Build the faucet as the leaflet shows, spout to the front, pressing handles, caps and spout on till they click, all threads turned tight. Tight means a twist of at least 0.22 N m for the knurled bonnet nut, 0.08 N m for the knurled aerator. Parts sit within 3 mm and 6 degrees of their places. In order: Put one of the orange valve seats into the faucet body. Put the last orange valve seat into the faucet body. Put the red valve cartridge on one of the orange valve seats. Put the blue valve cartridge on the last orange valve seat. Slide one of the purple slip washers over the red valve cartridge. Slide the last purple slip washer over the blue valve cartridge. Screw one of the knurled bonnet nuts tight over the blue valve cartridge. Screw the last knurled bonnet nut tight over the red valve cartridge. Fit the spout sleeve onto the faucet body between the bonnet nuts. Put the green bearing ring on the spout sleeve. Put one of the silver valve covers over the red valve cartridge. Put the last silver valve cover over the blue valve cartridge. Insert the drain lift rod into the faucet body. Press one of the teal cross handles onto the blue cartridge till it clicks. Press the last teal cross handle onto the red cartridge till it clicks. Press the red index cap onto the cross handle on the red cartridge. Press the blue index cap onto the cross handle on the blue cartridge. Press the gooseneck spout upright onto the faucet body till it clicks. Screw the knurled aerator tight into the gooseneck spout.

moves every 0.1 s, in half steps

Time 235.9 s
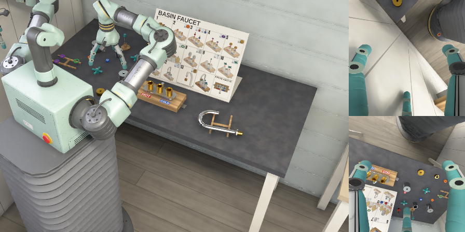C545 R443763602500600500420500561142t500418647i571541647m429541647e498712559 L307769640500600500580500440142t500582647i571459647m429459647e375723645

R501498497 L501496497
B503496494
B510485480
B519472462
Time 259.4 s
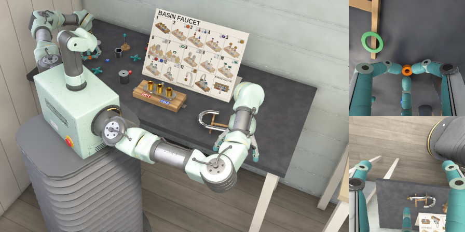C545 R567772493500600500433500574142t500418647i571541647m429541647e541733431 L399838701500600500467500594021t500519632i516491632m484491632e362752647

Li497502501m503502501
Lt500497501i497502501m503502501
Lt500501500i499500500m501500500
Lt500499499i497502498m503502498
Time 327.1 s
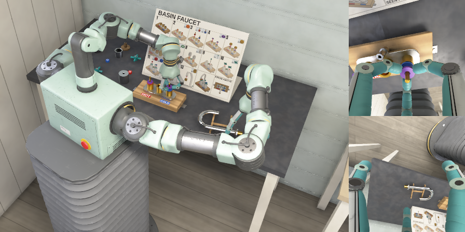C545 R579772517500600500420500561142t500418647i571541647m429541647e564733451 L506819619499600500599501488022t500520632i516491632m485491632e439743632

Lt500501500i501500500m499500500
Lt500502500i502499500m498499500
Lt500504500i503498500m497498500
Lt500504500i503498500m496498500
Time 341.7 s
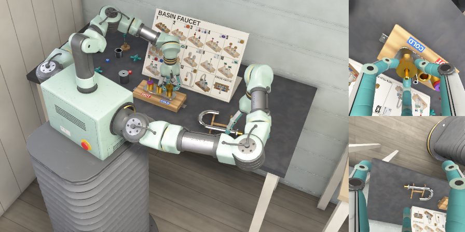C545 R579772517500600500420500561142t500418647i571541647m429541647e564733451 L506816619500600500418500443036t500526646i522487646m477487646e440733630

L496498500500478500500t500502500i502499500m498499500
L498496501500416500500t500503500i502499500m498499500
L498496501500376500500t500503500i502499500m498499500
L498496501500362500500
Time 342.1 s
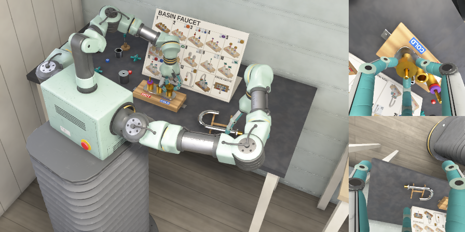C545 R579772517500600500420500560142t500418647i571541647m429541647e564733452 L506816619500600500440500420042t500529646i526486646m475486646e440733630

L497496499500358500500i501499500m498499500
L497496499500356500500t500501500i501499500e500520504
L497496499500356500500t500501500i501499500
L497498499502358499500t500502500i501499500
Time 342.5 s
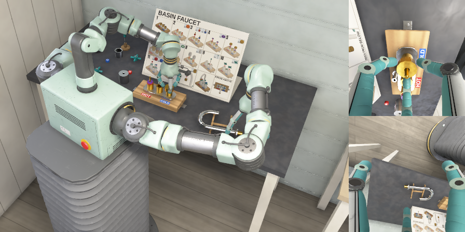C545 R579772517500600500420500561142t500418647i571541647m429541647e564733451 L506816619500600500519500402045t500530646i527485646m473485646e440736631

L497500499502358499500
L496498498500358500500m499500500
L497496499500356500500
L497496499500356500500
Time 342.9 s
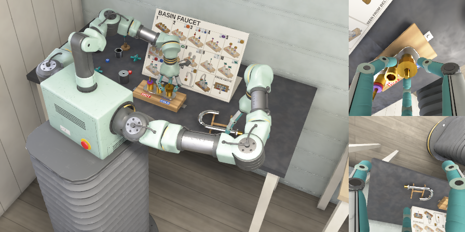C545 R579772517500600500420500561142t500418647i571541647m429541647e564733451 L506816619500600500586500449047t500532646i527484646m473485646e439738631

L497498499500356500500
L497498499500358500500
L497498499500358500500
L497498499500358500500
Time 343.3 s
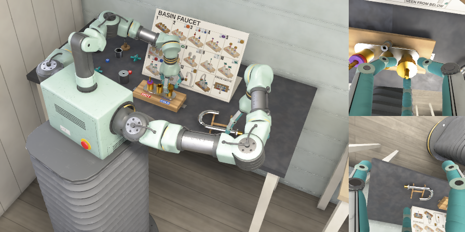C545 R579772517500600500420500561142t500418647i571541647m429541647e564733451 L506816619500600500595501530048t500532646i527484646m472485646e439741632

L497498499502358499500
L497498499502358499500e501532502
L495498499500356500500
L495498499500356500500
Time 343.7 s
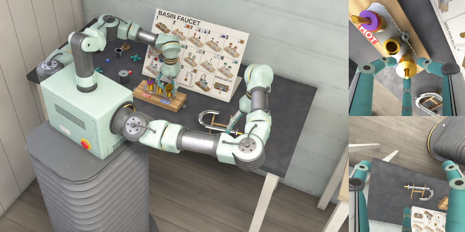C545 R579772517500600500420500561142t500418647i571541647m429541647e564733451 L507816619500600500541500591048t500532646i527484646m472485646e438746633

L496498500500356500500
L497496499500358500500
L497498499500358500500
L497496499500358500500
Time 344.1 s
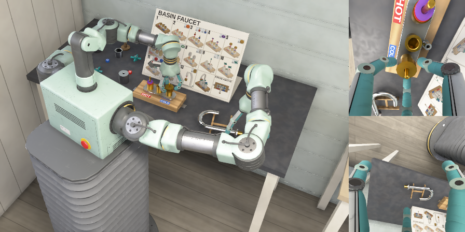C545 R579772517500600500420500560142t500418647i571541647m429541647e564733451 L506816619500600500459500591048t500532646i527484646m472485646e437750633

L497498499500358500500
L497498499500358500500
L497498499500356500500
L497498499500364500500t500497500i497502500m503501500
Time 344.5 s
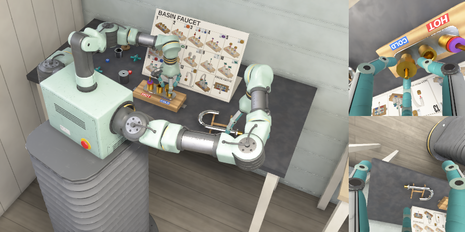C545 R579772517500600500420500561142t500418647i571541647m429541647e564733451 L506816619500600500405500530048t500532646i527484646m472485646e437755633

L497498499500400500500i496502500m504502500
L497498499502442499500t500496500i496502500
Lt500496500i496502500m504502500
Li500499500m503502500
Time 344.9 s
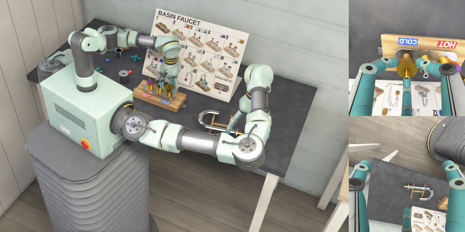C545 R579772517500600500420500561142t500418647i571541647m429541647e564733451 L507816619500600500401500485040t500528646i524486647m476486646e437758632

L496496500500498500500t500500501i499500500m501500500
Lt500494498i490505496m509505496
Lt500489496i483510493m515509493
L497498499t500489495
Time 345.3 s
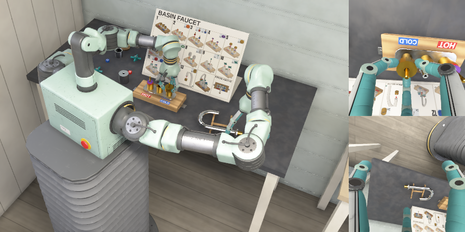C545 R579772517500600500420500561142t500418647i571541647m429541647e564733451 L506816619500600500401500484036t500526646i523487646m478487646e437758632

L497498499500526500500i483509493
L497496499500570500500m514509493
L496496500500612500500t500489496i484509492m515509493
L496496500500634500500t500488496i484511492m517509493
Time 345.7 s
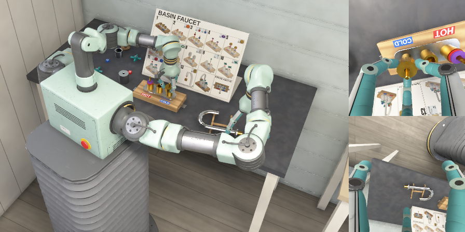C545 R579772517500600500420500561142t500418647i571541647m429541647e564733451 L507816619499600500404499526036t500526646i522487646m477488646e437756632

L496496500500640500500t500490497i487509494m515507494
L496496500500642500500t500489495i484511492m517508492
L496496500500642500500t500490496i487509493m515507493
L497498499500642500500t500489495i484511492m517508492
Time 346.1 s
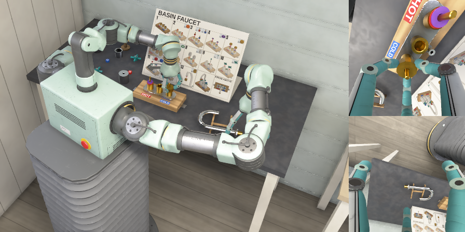C545 R579772517500600500420500561142t500418647i571541647m429541647e564733451 L506816619500600500455499589036t500526646i522487646m477487646e437750633

L497496499500644500500t500487495i482512491m519510491
L497496499500644500500t500485494i480513489m521511489
L497496499500644500500t500491497i487510494m515507494
L497496499500642500500t500489495i485511492m517508492
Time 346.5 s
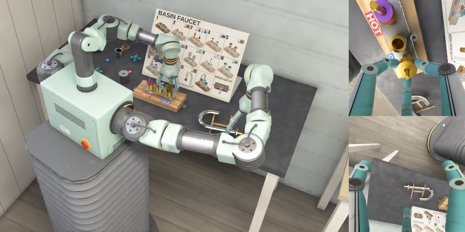C545 R579772517500600500420500560142t500418647i571541647m429541647e564733451 L506816619500600500537500593036t500526646i522487646m477488646e438746633

L496496500500642500500t500491497i487510494m515507494
L496496500500642500500t500489495i484511492m517508492
L497496499500644500500t500489496i486510493m516507493
L497496499500644500500t500487495i484511492m518508492
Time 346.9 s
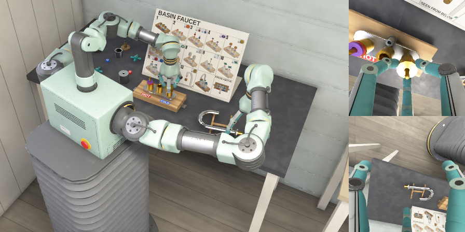C545 R579772517500600500420500561142t500418647i571541647m429541647e564733451 L506816619500600500594500535036t500526646i522487646m477488646e438741632

L497496499500644500500t500486494i482513490m520509490
L497496499500642500500t500487495i484511492m518508492
L497496499500642500500t500489496i486510493m516507493e510494494
L497496499500642500500
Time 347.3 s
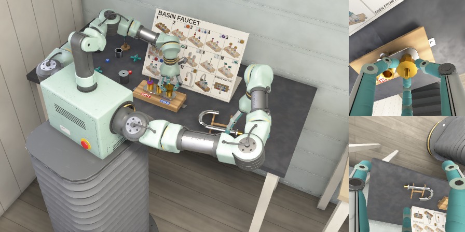C545 R579772517500600500420500561142t500418647i571541647m429541647e564733451 L506816619500600500588500453036t500526646i522487646m478487646e439738631

L497496499500644500500t500490496i487509493m514506494
L497496499500644500500t500489496i485510493m516507494
L497496499500644500500t500490496i486509493m514506494
L497496499500642500500
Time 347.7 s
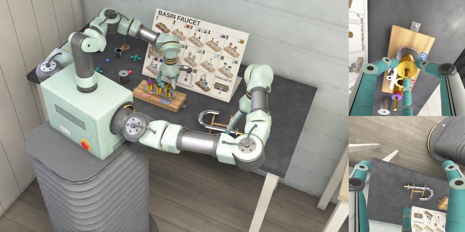C545 R579772517500600500420500561142t500418647i571541647m429541647e564733451 L506816619500600500524500403036t500526646i522487646m478487646e440736631

L497496499500642500500t500488495i484511492m517508492
L497496499500644500500
L497496499500644500500t500490496i487510493m515506494
L497496499500644500500t500489496i485510493m515507494
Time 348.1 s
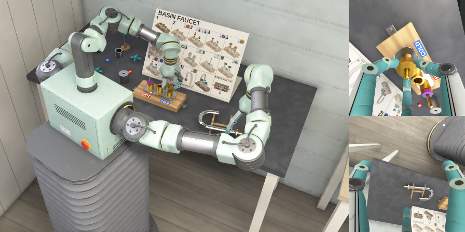C545 R579772517500600500420500561142t500418647i571541647m429541647e564733451 L506816619500600500443500418036t500526646i523488646m478487646e440734630

L497496499500620500500t500494498i492505497m508504497
L497496499500578500500t500499500i499500500m500501500
L497496499500514500500t500501500i501499500m499499500
L496498500500444500500t500502500i502499500m498498500
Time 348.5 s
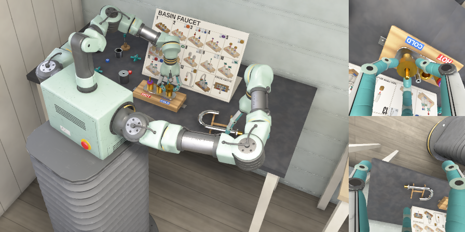C545 R579772517500600500420500561142t500418647i571541647m429541647e564733451 L506816619499600500417500445040t500528646i524486647m476487646e441733630

L496498500500394500500t500503500i503499500
L496498500499366498500
L497498499500360500500t500501500i502499500m498499500
L496498498500358500500t500501500
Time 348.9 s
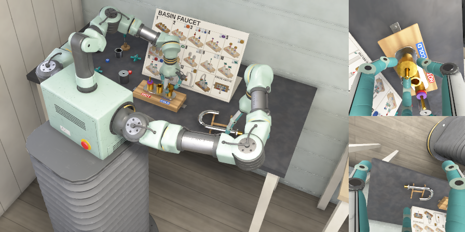C545 R579772517500600500420500561142t500418647i571541647m429541647e564733451 L506816619499600500477500403044t500530646i526485647m474485646e440734630

L496498498500358500500i501499500m498499500
L497498499502356499500t500501500i501499500
L497498499502356499500
L496498500500356500500
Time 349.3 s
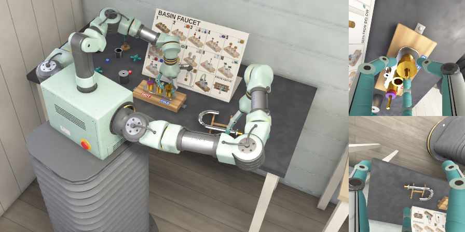C545 R579772517500600500420500561142t500418647i571541647m429541647e564733451 L506816619499600500558501418047t500531646i527484647m473484646e440736631

L497498499500358500500
L497496499500358500500t500501500e498526504
L497496499500358500500
L496498500500356500500
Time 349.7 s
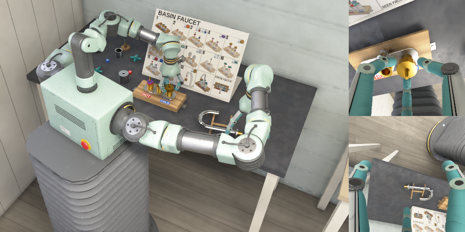C545 R579772517500600500420500561142t500418647i571541647m429541647e564733451 L506816619499600500599501489047t500532646i527484647m473484646e439740631

L496498500502356499500
L497498499502358499500
L496498498502358499500
L496498498500358500500
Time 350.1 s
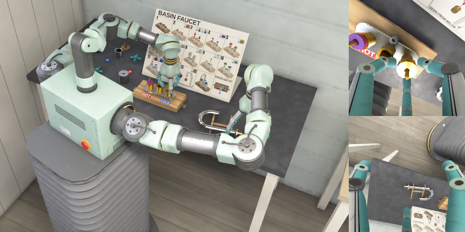C545 R579772517500600500420500561142t500418647i571541647m429541647e564733451 L506816619500600500575500567048t500532646i527484647m473484646e438743632

L497498499500356500500
L497498499500358500500
L497496499500358500500
L497496499500358500500
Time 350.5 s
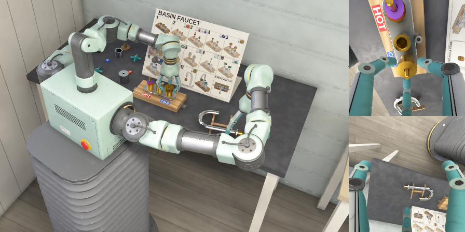C545 R579772517500600500420500561142t500418647i571541647m429541647e564733451 L506816619499600500500500600048t500532646i527484647m473484646e438747633

L497498499500356500500
L497498499500356500500
L496498500500356500500
L496498500502358499500
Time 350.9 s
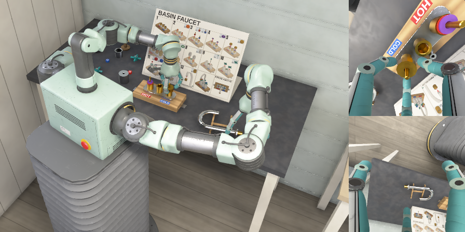C545 R579772517500600500420500561142t500418647i571541647m429541647e564733451 L506816619499600500425500566048t500532646i527484647m473484646e437751633

L497498499502358499500
L497498499500358500500
L497498499500380500500t500496500i495503500m504502500
L497498499500422500500
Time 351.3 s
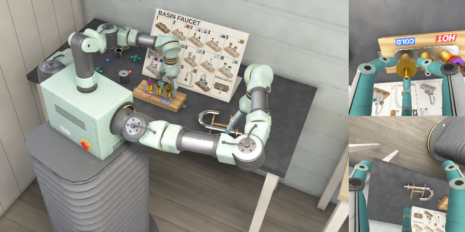C545 R579772517500600500420500561142t500418647i571541647m429541647e564733451 L506816619499600500400499495044t500530646i526485647m474485646e437756633

L496498498500462500500t500496500
Lt500496500i500500499m504502500
Lt500501500i498500499m501500500
Lt500495498i489505496m508505497
Lt500489496i482509493m515509493
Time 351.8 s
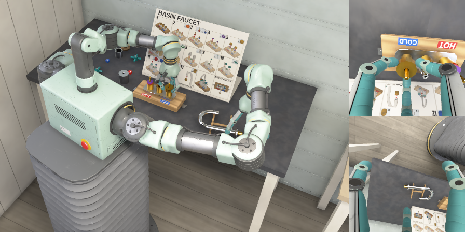C545 R579772517500600500420500561142t500418647i571541647m429541647e564733451 L506816619499600500401499485039t500528646i524487646m477486647e437757632

Lt500487495i481510491m517511491
L496496500500506500500t500485494i479511490m520512490
L496496500500546500500
L496496500500590500500i478512489m521512490
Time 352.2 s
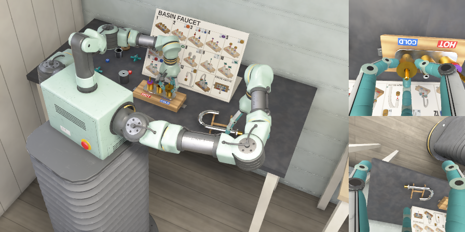C545 R579772517500600500420500561142t500418647i571541647m429541647e564733451 L506816619499600500400499492036t500525645i522487646m477487646e437757632

L497496499501624497500
L497496499499638498500i480514489m522510489
L498496501500642500500
L498496501500644500500
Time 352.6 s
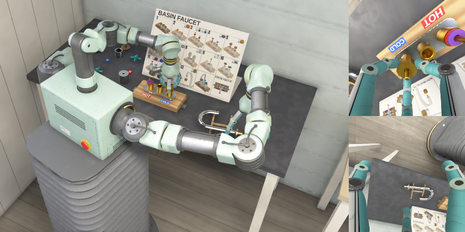C545 R579772517500600500420500561142t500418647i571541647m429541647e564733451 L506816619499600500422500563036t500526645i522487646m477488646e437752633

L497496499500644500500
L497496499499644498500
L497496499499642498500
L497496499500642500500
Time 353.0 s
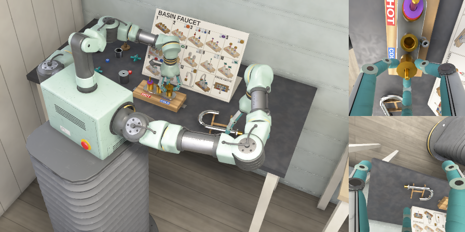C545 R579772517500600500420500561142t500418647i571541647m429541647e564733451 L506817619500600500495500600036t500526645i522487646m477488646e438747633

L497496499500642500500i480514489m522509490
L497496499500644500500
L497494499499644498500
L497496499499644498500
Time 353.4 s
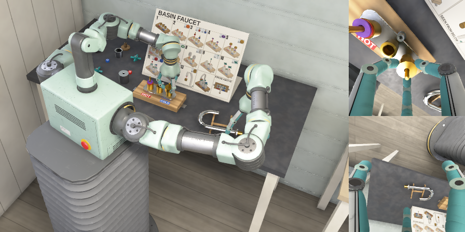C545 R579772517500600500420500561142t500418647i571541647m429541647e564733451 L506817619499600500572500570036t500526645i522487646m477487646e438743632

L497496499500642500500
L497494499500642500500
L497494499500642500500
L497494499500644500500
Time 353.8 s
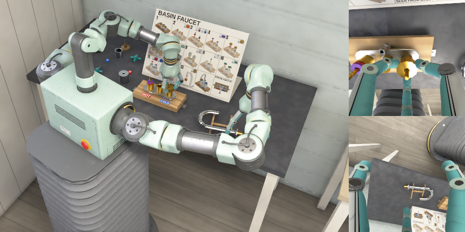C545 R579772517500600500420500561142t500418647i571541647m429541647e564733451 L506817619499600500600501493035t500526645i522487646m477487646e439739631

L497496499499644498500m522508490
L496496500499644498500
L496494500500642500500
L497494499500642500500
